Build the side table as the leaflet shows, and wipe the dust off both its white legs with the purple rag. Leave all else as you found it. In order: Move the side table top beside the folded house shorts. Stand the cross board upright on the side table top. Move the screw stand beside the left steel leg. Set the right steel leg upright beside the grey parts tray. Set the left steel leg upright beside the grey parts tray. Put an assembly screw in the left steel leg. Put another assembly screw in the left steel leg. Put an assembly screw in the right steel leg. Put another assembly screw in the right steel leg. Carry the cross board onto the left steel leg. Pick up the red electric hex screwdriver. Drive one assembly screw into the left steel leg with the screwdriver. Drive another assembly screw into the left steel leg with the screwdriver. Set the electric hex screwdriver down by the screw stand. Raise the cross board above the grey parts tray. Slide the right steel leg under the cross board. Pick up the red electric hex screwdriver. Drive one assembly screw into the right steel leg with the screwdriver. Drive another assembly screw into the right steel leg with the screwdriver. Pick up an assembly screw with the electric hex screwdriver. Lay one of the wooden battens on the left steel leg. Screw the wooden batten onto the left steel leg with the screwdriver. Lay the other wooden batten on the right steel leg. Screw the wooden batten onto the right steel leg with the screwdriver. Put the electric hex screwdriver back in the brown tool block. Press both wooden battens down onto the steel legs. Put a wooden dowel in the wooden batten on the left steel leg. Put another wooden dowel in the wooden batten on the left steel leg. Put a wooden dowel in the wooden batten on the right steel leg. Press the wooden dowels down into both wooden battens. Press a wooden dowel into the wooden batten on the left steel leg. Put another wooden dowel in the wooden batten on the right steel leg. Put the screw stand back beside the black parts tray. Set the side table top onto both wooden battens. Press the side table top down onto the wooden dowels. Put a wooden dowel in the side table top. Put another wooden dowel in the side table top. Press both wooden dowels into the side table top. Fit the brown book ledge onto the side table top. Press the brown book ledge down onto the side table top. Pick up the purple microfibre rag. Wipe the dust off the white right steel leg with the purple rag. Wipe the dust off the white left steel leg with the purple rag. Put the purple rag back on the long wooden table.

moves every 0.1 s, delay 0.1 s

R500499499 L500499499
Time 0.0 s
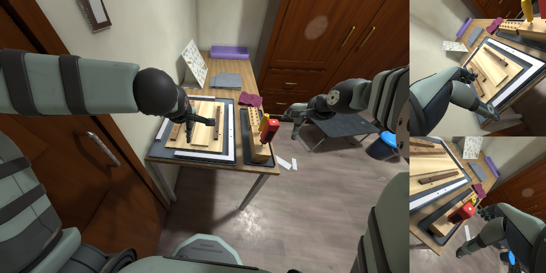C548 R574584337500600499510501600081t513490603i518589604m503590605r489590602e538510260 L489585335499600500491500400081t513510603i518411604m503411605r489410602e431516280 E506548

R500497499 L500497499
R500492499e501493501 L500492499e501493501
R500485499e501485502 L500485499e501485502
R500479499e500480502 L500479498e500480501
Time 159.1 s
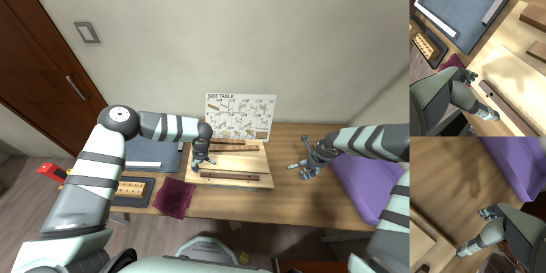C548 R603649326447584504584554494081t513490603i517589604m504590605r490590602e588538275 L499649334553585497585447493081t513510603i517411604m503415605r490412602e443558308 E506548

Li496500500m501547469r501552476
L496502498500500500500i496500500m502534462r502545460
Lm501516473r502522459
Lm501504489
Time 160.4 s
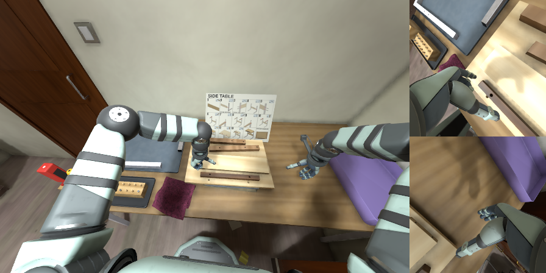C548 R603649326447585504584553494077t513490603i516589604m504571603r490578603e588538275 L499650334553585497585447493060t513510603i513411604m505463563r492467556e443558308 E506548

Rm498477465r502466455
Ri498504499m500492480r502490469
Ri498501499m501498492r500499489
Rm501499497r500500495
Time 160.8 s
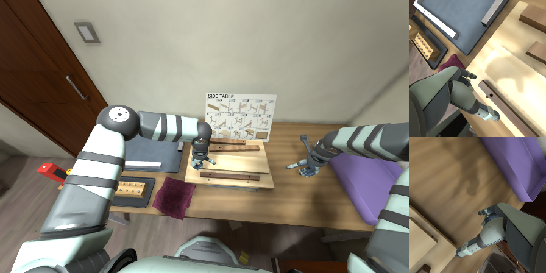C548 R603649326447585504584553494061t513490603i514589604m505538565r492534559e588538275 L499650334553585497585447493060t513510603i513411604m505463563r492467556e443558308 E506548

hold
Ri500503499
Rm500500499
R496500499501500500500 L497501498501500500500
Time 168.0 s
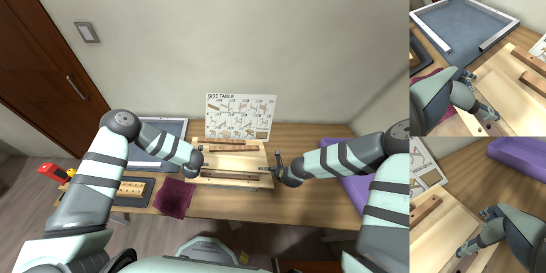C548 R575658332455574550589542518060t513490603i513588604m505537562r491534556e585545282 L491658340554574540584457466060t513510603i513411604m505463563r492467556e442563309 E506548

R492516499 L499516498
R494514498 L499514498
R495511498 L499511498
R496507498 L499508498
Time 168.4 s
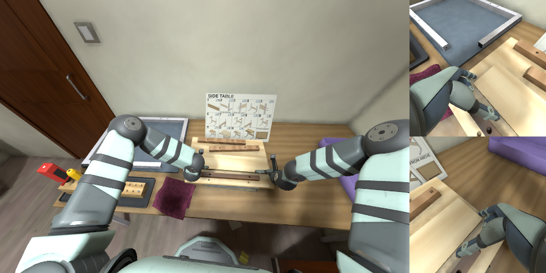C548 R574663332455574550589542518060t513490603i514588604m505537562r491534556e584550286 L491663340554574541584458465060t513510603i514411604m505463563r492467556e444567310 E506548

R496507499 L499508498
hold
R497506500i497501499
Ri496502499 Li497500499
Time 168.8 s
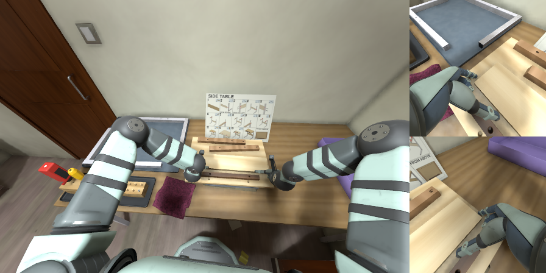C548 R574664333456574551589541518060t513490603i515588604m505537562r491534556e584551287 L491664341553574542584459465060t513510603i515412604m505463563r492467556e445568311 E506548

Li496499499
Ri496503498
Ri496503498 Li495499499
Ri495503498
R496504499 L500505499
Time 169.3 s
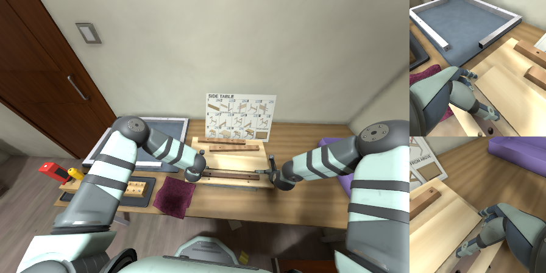C548 R574664333456574551590540519060t513490603i514587605m505537562r491534556e584551288 L491664341553574542585460465060t513510603i514412604m505463563r492467556e446568311 E506548

R496503499i495504498 L500504498i495499498
R494501498i496504498 L502501498i495499498
R493499498i496504498 L504499497i495500499
R491499498 L506499496i496503500
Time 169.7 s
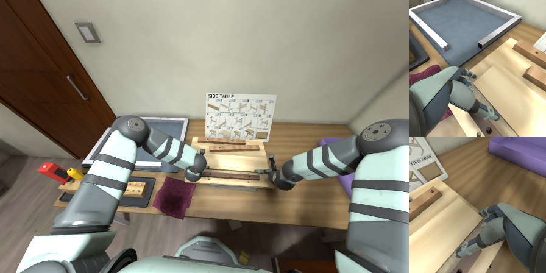C548 R573663333456574550589541518062t513490603i512591603m505537562r491534556e583550286 L492663341553574541584459465061t513510603i512409602m505463563r492467556e446567309 E506548

R489500498 L507500495i497506502
R489501498i499498500 L507500496i499509503
R489501498i500497501 L506501496i500510503
R490500498i500494503 L505500497i501513504
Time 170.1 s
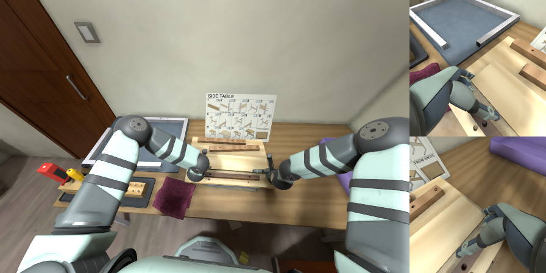C548 R571662333456574550589541518064t513490603i511596600m505537562r491534556e582550287 L495662340553574541584458466061t513510603i510409602m505463563r492467556e448567309 E506548

R491498498i500490504 L505498497i502516504
R492493499i501487506 L504493497i502517505
R493487499i501484507 L503488497
R492482498i502481508 L503483497i502517505e506497499
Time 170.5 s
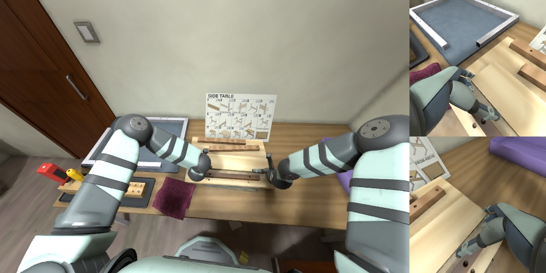C548 R570659332456575550589541517066t513490603i511599599m505537562r491534556e581547285 L495660339553574541584459466062t513510603i511408602m505463563r492467556e448565308 E506548

R492480498i502480508 L503480496
R491480499i502479508 L503480496i502518505
R491480500i502479507 L504481497
R491481500499500502500i502479507 L504481498499501498500
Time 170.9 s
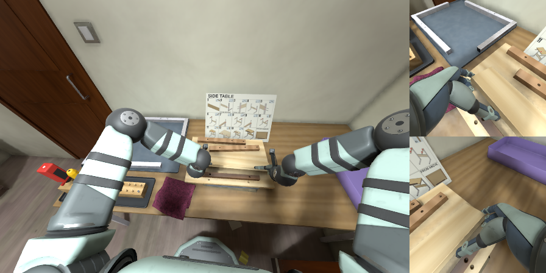C548 R570651332456575550590541517063t513490603i512595601m505537562r491534556e581540282 L495651339553575541585459466063t513510603i512406602m505463563r492467556e446559308 E506548

R491482501497500502500i502478507 L504481499497501498500
R490484503493499503500i502478506 L504484500492501499500
R490487505488499503500i502479506 L505488501487501500500
R490490506483499504500i501479505 L505490503483501500500
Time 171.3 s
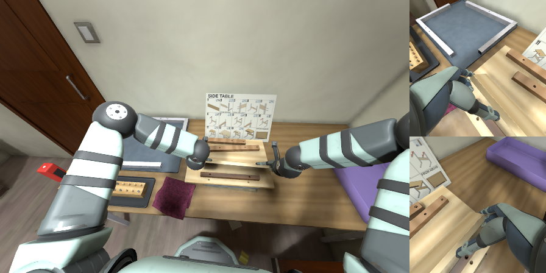C548 R569645333454579542589545513055t513490603i514578607m505537562r491534556e579533278 L496645340553579532585455471057t513510603i513417605m505463563r492467556e442554307 E506548

R497492505481500503500i499504499 L499492505481501501500i501503501
R498492505482500502500i499515497 L498493505482501501500i500490498
R498493504483500502500i499517496 L498494503483500501500i500488497
R497496502488500502500 L498496500488500501500
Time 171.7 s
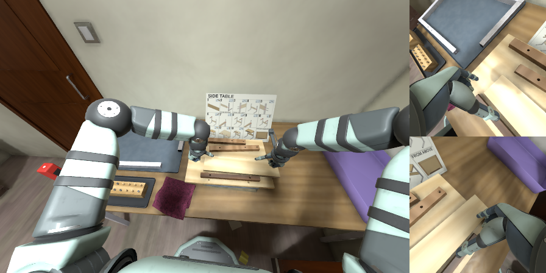C548 R569642335452585522587549501057t513490603i513582606m505537562r491534556e576532278 L496642342551585512585451482058t513510603i514416606m505463563r492467556e441553306 E506548

R497498500493500501500 L498498499493500501500
R498499498
hold
Li499500500
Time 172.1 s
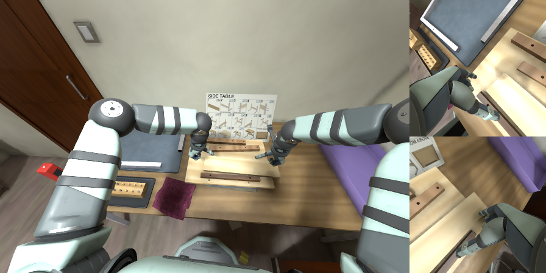C548 R569641335451586513587550497060t513490603i513589604m505537562r491534556e574532279 L497641342551586504586450487060t513510603i513411604m505463563r492467556e443552305 E506548

hold
hold
hold
hold
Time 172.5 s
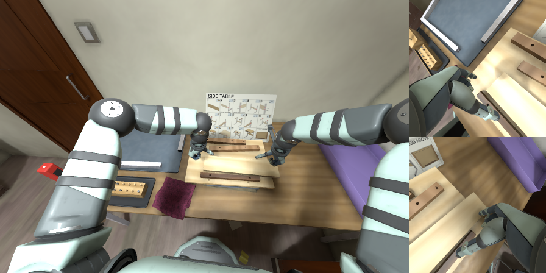C548 R569641335451586514587550497060t513490603i513589604m505537562r491534556e574532280 L497641342551586504586450486060t513510603i513411604m505463563r492467556e443552306 E506548

hold
hold
hold
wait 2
L497501497
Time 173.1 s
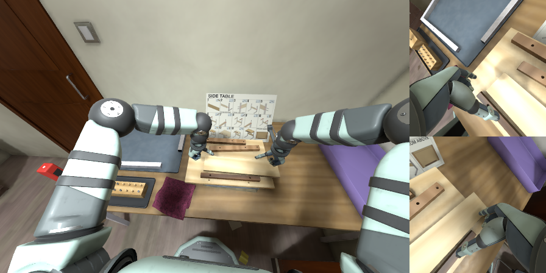C548 R569641335451586514587550497060t513490603i513589604m505537562r491534556e574532279 L497641342551586504586450486060t513510603i513411604m505463563r492467556e443552306 E506548

hold
hold
hold
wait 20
R501500497501500500500 L499506495504500500500
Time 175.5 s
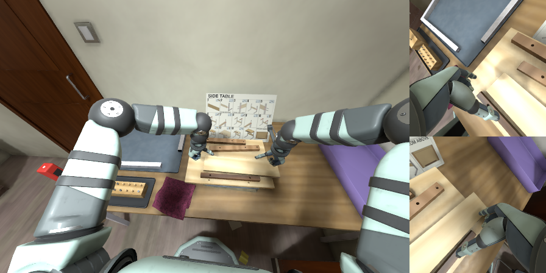C548 R569641335451586514587550497060t513490603i513589604m505537562r491534556e574532279 L497641342551586504586450486060t513510603i513411604m505463563r492467556e443552306 E506548

R505501495502500500500 L501510493508500499500
R515503491504501499500 L501512492510500499500
R524504488507501499500 L501512493510500499500
R530505486509501499500 L502512493510500499500
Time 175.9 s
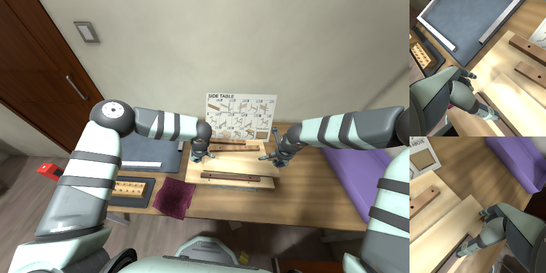C548 R576642332452585519587549499060t513490603i513589604m505537562r491534556e580532276 L499645340552584515585451479060t513510603i513411604m505463563r492467556e443554306 E506548

R531507485511501499500 L502512492510500499500
R526512487513501498500 L502512492510500499500
R518518488514501498500 L502512493509500499500
R507523490516500498500 L501512494509500499500
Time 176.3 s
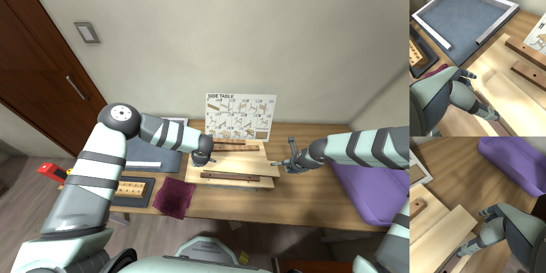C548 R588647329454581536588547508060t513490603i513589604m505537562r491534556e591535271 L500650339554580527584453472060t513510603i513411604m505463563r492467556e445557308 E506548

R499525493517500498500 L501512494510500499500
R498518495512501498500 L501512494510500499500
R498510496507501499500 L501511494509500499500
L500507495506500500500
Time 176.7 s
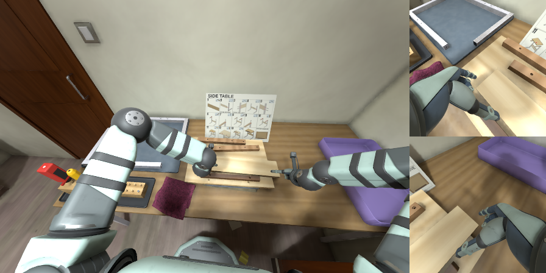C548 R588655327455575549589543515060t513490603i513589604m505537562r491534556e596542271 L501654337555575537583456466060t513510603i513411604m505463563r492467556e449560308 E506548

hold
hold
hold
R498500499
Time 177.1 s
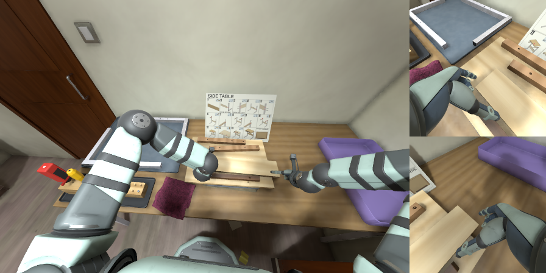C548 R588655327455574550589543516060t513490603i513589604m505537562r491534556e598544271 L502655337555574539583457464060t513510603i513411604m505463563r492467556e452562308 E506548

hold
hold
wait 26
R497502499 L498502498
R495504499 L498505498
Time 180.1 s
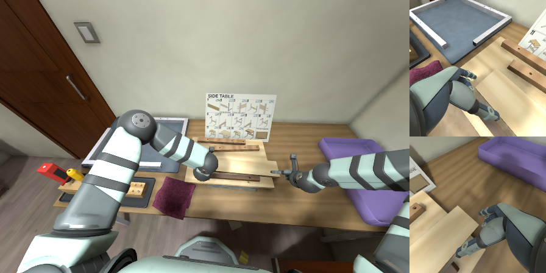C548 R588655327455574550589543516060t513490603i513589604m505537562r491534556e598544271 L502655337555574539583457464060t513510603i513411604m505463563r492467556e452562308 E506548

R493509499 L499510497e513518501
R492513499 L501514497e514521501
R492515499 L501515497e518517499
R493514499 L501513497e518516499
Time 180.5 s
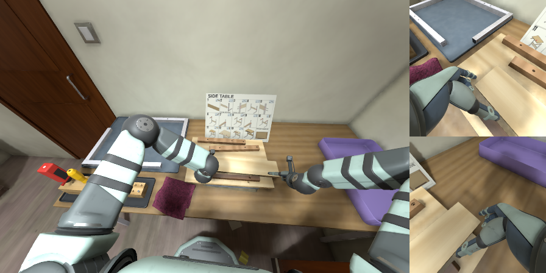C548 R586660327455574550589543516060t513490603i513589604m505537562r491534556e597548274 L503660336555574539583457464060t513510603i513411604m505463563r492467556e454566308 E506548

R493510498 L502509497e517515499
R492505499501500499500 L503506497
R492503499 L503504497
R491501499 L504502497
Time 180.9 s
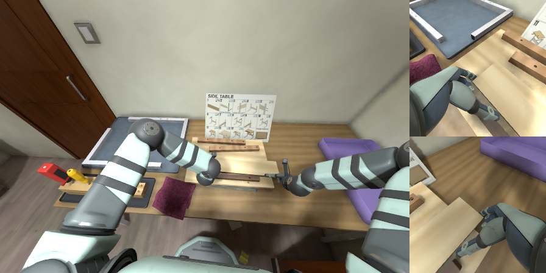C548 R584663327456574551589542517061t513490603i513590604m505537562r491534556e595551278 L505663336555574539583458464061t513510603i513410603m505463563r492467556e456569309 E506548

R491501500 L505502498
R491501500 L505502498
R492501500 L504502497
R493501500i500494502 L503502497i500507503
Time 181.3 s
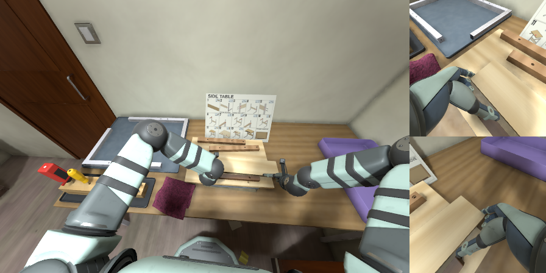C548 R582664328456574551590541516063t513490603i513594602m505537562r491534556e593551279 L507663336554574540584458464063t513510603i513405601m505463563r492467556e458570308 E506548

Ri500492503 Li499509503
Ri500491504 Li499512504
Ri500489504 Li499513505
Ri500488505 Li499514505
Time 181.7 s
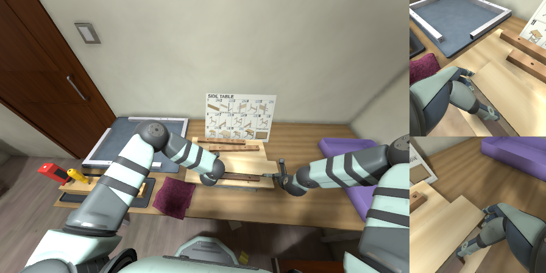C548 R582664328457574551590541516063t513490603i513594602m505537562r491534556e593551279 L507663336554574540584459464063t513510603i513405601m505463563r492467556e459570308 E506548

Ri500488504 Li499515505
Ri500488504 Li499516505
Ri500487504 Li499517505
Ri500485505 Li499518505
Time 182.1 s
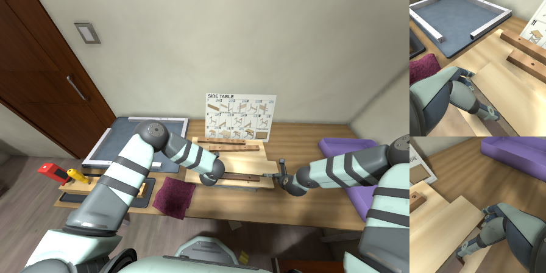C548 R582664327457574551590541516063t513490603i513594602m505537562r491534556e593551279 L506663336553575540584459465063t513510603i513407602m505463563r492467556e459570308 E506548

Li499518505
Ri500484505 L503502497500501498500i499518505
Ri500483505 Li499519505
R492500500500500502500 Li499520505
Ri500483505 Li500521505
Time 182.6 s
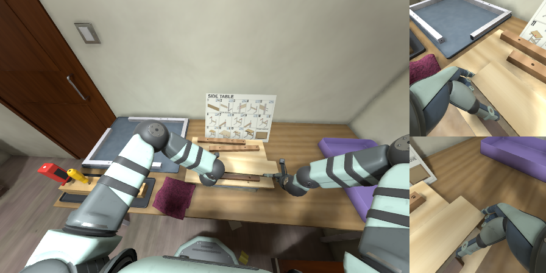C548 R583664327457574551590541516062t513490603i513592603m505537562r491534556e593551279 L506663336553575540584460464062t513510603i513407602m505463563r492467556e459570308 E506548

Ri500482505 Li500522505
Li500521505
Ri500481505
Li500519505
hold
Ri501481505
Ri501481505
Ri501481505
hold
Ri501481505
L504501497i499519504
hold
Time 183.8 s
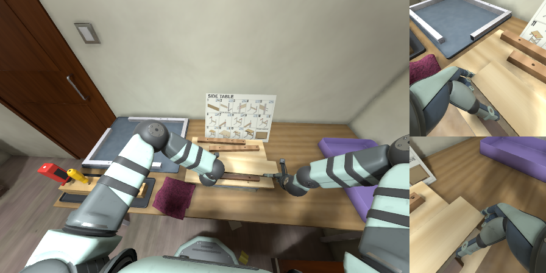C548 R583664327457575551590541516061t513490603i513590604m505537562r491534556e593551279 L506663336553575540584460464062t513510603i513407602m505463563r492467556e458570308 E506548

R490498501 L505499497
R490494502i501481504 L505496498i500519505
R489491503 L505492499
R488487504i501480505 L504488500
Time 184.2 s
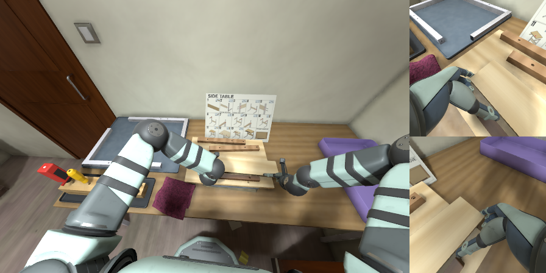C548 R583663327457575551590541515061t513490603i513590604m505537562r491534556e593550279 L506662336553575540584459464063t513510603i511406601m505463563r492467556e458569308 E506548

R488484505 L502485501i502520506
R488483505i501478505 L501483502
R488483506i501478505 L502483502
R488482506 L502483502
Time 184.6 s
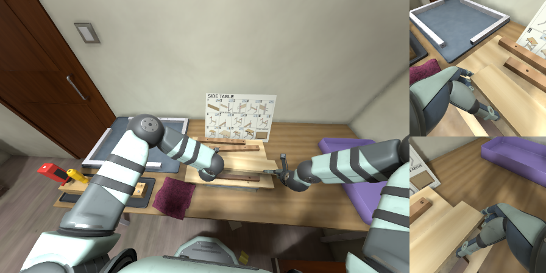C548 R581656330457575551590541515061t513490603i513590603m505537562r491534556e591544277 L505655339553575540584459465064t513510603i512404601m505463563r492467556e455563307 E506548

R487482506499499502500 L502484502499501498500
R486483507497499502500i501478505 L501484503497501498500
R484485509494499503500 L498485504493501499500
R481487510489499503500 L496487506488501499500i502521506
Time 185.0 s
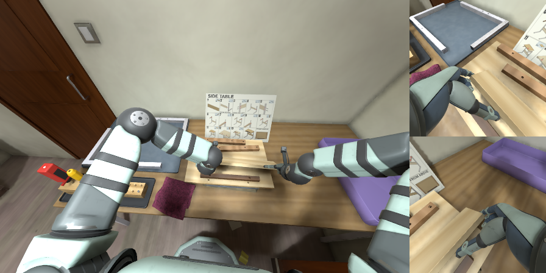C548 R580649332457576548590542514061t513490603i512589604m505537562r491534556e588538275 L504649341553576538584458466064t513510603i512404601m505463563r492467556e450558307 E506548

R479489510485499504500 L495489507484501499500
R478489511483499504500i502480504 L493490508483501500500
R479490511483499504500 L494490507483501500500
R479491509484499504500 L495491505483501500500
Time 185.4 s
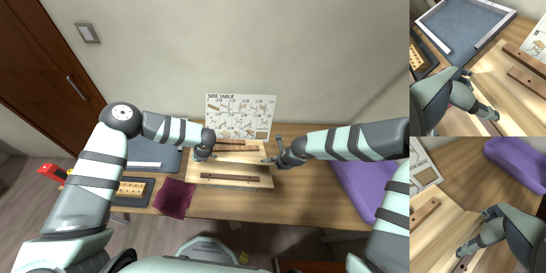C548 R576645336455584530589546503059t513490603i513586605m505537562r491534556e580534278 L499645345550584519586454477064t513510603i513403600m505463563r492467556e445555306 E506548

R480492507487499504500i501484503 L497492503486501499500
R484494504492499504500i501485503 L500495500491502498500
R486497502496499503500i501486503 L503497498495502498500
hold
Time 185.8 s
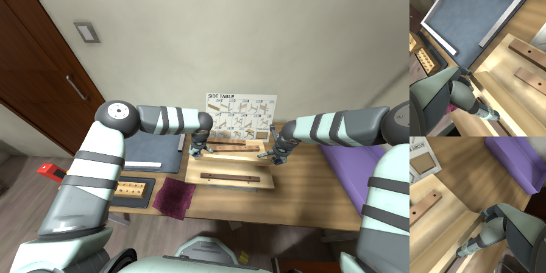C548 R573642337454587516588548495059t513490603i514585605m505537562r491534556e575534280 L496642346549587504587452485065t513510603i514402600m505463563r492467556e446554305 E506548

Ri500487503 Li500524507
Ri500486503
hold
R490499500i500485503 L504501494i500523507
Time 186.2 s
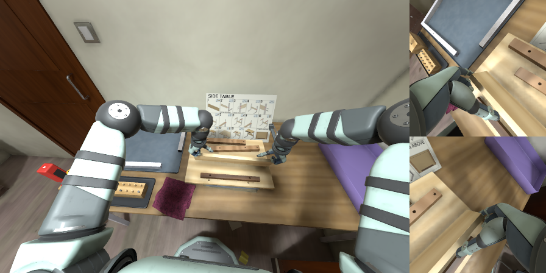C548 R572642338454587515588548494060t513490603i513588604m505537562r491534556e575535281 L496642347549587504587452486065t513510603i513402600m505463563r492467556e445554306 E506548

Ri500485503
Ri500486503
Ri500487503
hold
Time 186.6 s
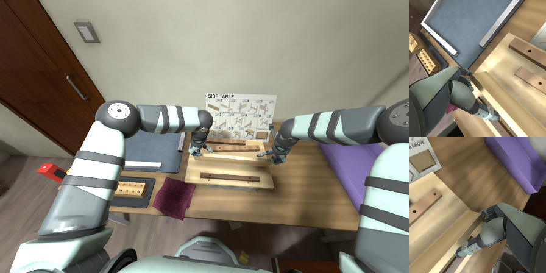C548 R572642338454587515588548494060t513490603i513588604m505537562r491534556e575535281 L496642347549587504587452486065t513510603i513402600m505463563r492467556e445554306 E506548

Ri500488503
Ri501489502
Ri501489502
Ri501490502
hold
Ri500491502
Ri500491502
Ri500491502
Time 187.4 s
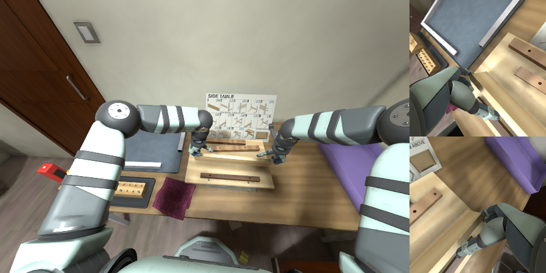C548 R572642338453587515588548494061t513490603i513590603m505537562r491534556e575535281 L496642347549587504587452486065t513510603i513403600m505463563r492467556e445554306 E506548

hold
Ri501491502
Ri501491502
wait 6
Ri500491502
Ri500491502
hold
hold
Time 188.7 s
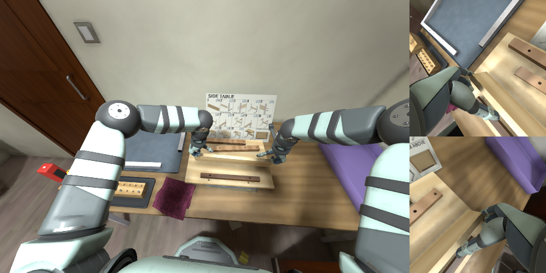C548 R572642338453587515588548494062t513490603i513591603m505537562r491534556e575535281 L496642347549587504587452486064t513510603i513403600m505463563r492467556e445554306 E506548

hold
Ri500490503
hold
hold
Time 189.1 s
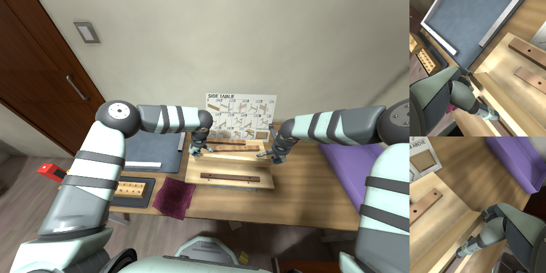C548 R572642338453587515588548494062t513490603i513591603m505537562r491534556e575535281 L496642347549587504587452486064t513510603i513403600m505463563r492467556e445554306 E506548

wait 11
Ri500489503
hold
hold
Ri501489503
Ri501489503
Ri501489503
hold
Ri500489503
Ri500489503
Ri500489503
Ri500489503
hold
hold
hold
hold
Li501522507
hold
hold
Ri501489503
Ri501489503
hold
hold
hold
R491499500499499502500 L503501494498501498500
R491499500497499502500 L503501494496501499500
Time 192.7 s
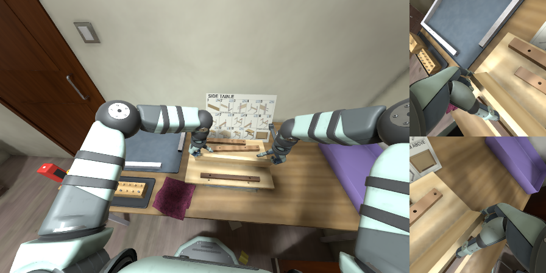C548 R572642338453587515588548494062t513490603i513591603m505537562r491534556e575535281 L496642347549587503587452486064t513510603i513403600m505463563r492467556e445554306 E506548

R491500501494499503500i500488503 L503502495492501500500
R492500503490499503500i500488503 L503504494489502500500e546513498
R492500504488500503500i500488503 L503505493486502500500e551514495
R491500503488500503500i500489503 L501504492486502501500e555517494
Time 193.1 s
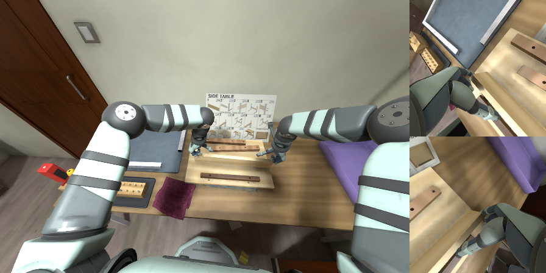C548 R572642339452588504587548488062t513490603i513591603m505537562r491534556e571537284 L496642347547588493587452492064t513510603i513404601m505463563r492467556e452554306 E506548

R491502501491499503500 L501505491489502500500e551520494
R492505499495499502500 L501508489492502499500e545520494
R492506498498499502500 L501511486i500522506e537522496
R492505498i499488503 L500511485i499522506
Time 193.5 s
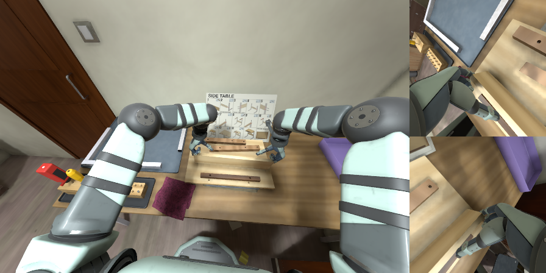C549 R572644339451587494586548483062t513490603i513591603m505537562r491534556e568541287 L496643348547587483588452497064t513510603i514404601m505463563r492467556e459556304 E506548

R491505498i499488503 L499511483497501500500
R491504498 L499509484
L500509484
Ri501489503
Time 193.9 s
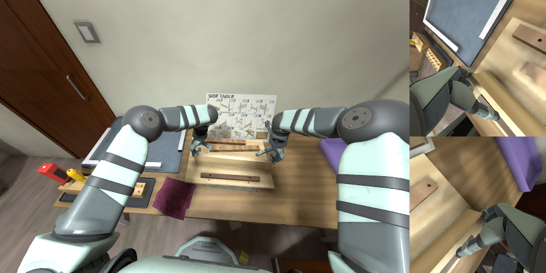C548 R573645340451587494586548483061t513490603i511591603m505537562r491534556e568542288 L496645349546587483588453497064t513510603i512404601m505463563r492467556e459557305 E506548

R491503499i502489503
hold
Ri503490503
Li501521506
hold
